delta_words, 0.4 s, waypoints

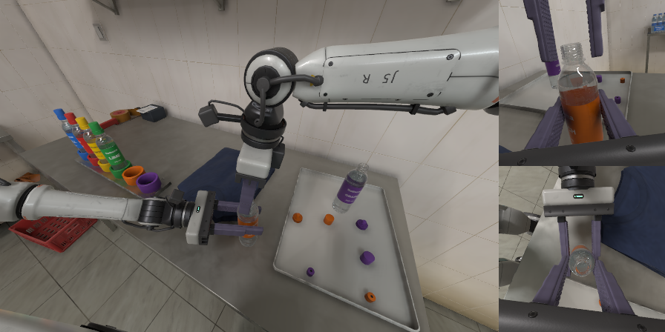R -6 306 244, -14 99 3, 18 0 98, 43. L 21 393 245, 99 17 1, 1 0 -100, 50. Base. Head 14 40. Camera 503, 0 64 76, 100 0 0

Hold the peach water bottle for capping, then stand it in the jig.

R right 48 up 21 near 11 tipright 2 L away 1 close 10 B500500500 E501500
